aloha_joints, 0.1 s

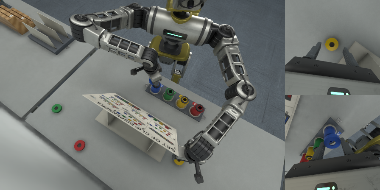R joints 108 31 -100 123 -67 71 -44, 291 -38 126, -16 17 -97, -75 -66 0, 51. L joints 86 24 -88 54 -100 79 -144, 632 202 59, 20 2 -98, 10 -100 0, 72. Torso joints 334. Base. Camera 669 -12 744, -40 -9 -91, -30 95 4
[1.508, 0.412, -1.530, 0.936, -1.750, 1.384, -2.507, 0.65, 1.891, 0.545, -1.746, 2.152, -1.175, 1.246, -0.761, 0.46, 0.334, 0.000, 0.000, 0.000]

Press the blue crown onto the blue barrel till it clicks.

[1.508, 0.412, -1.530, 0.937, -1.750, 1.385, -2.507, 0.65, 1.879, 0.481, -1.739, 2.127, -1.188, 1.225, -0.721, 0.37, 0.334, 0.000, 0.000, 0.000]
